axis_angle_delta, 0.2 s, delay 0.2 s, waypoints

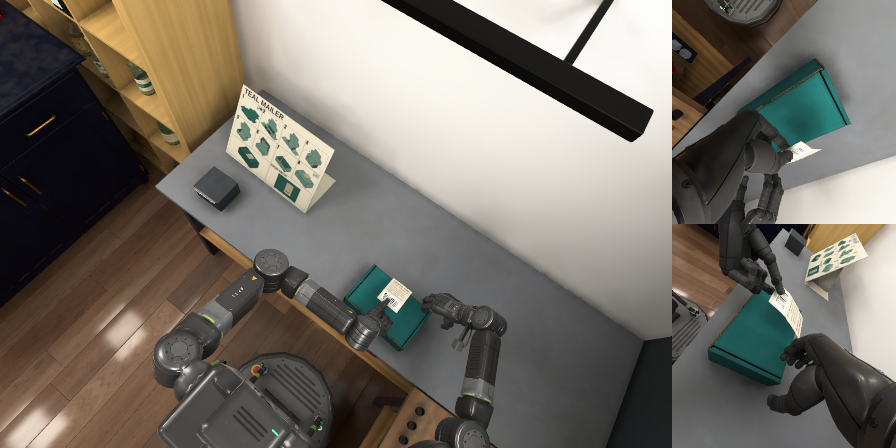R 565 -218 145, -6 -8 -100, 12 99 -8, 57, tips 15 11 125, 21 83 125, 4 83 125, -12 84 122, -27 85 109. L 495 -70 169, 95 -4 -30, 30 15 94, 0, tips 15 -43 124, 17 -53 125, 6 -45 63, -10 -43 56, -22 -42 51. Base. Camera 131 -34 1374, 36 19 -91, 63 -77 8

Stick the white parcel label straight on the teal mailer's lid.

right position: 0.0 0.0 0.0; rotation: -0.95 -0.12 -0.30 0.2; gripper: 5.7; thumb: 0.0 0.1 0.0; index: 0.0 0.0 0.0; middle: 0.0 0.0 0.0; ring: 0.0 0.0 0.0; little: 0.0 0.0 0.0
left position: 0.0 -0.9 -3.4; rotation: -0.07 0.99 0.09 3.5; gripper: 0.0; thumb: 0.2 -1.2 -0.4; index: 0.2 1.2 -0.5; middle: 0.0 0.1 0.1; ring: 0.0 0.1 0.0; little: 0.1 0.1 0.1
base: 0.0 0.0 0.0
